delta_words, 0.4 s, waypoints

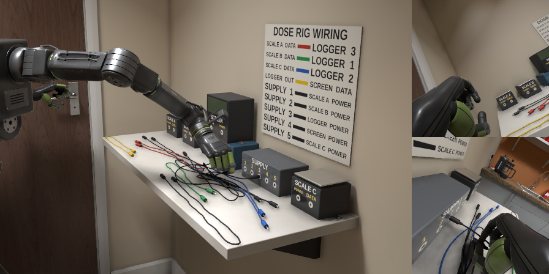R 71 465 1327, 27 96 -8, 45 -20 -87, 0, tips 19 37 106, 18 56 109, 7 45 63, -10 42 56, -22 42 51. L -554 335 1829, 79 59 17, -53 80 -27, 9, tips 18 -30 106, 17 -65 108, 6 -43 74, -10 -40 66, -22 -39 60. Base. Camera 504, 0 25 97, 100 -1 0

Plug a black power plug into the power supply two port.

R right 2 down 1 away 1 tipaway 0t502524483i506475480m500500501r500500500l500500500 L left 1 close 1t500500500i500500499m500500500r500500500l500500500 B500500500
